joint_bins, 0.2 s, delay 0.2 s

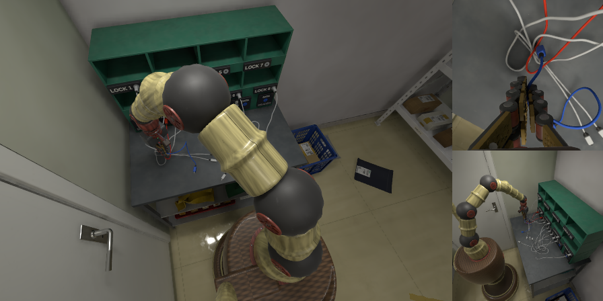R joints -33 23 31 82 0 42 -4, 548 335 906, 1 1 -100, 59 -80 0, 0. Torso joints 223. Base. Camera 43 179 1697, 48 -13 -87, -26 -97 0

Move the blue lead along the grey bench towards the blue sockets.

126 129 131 130 127 121 140 0 128 128 128 128
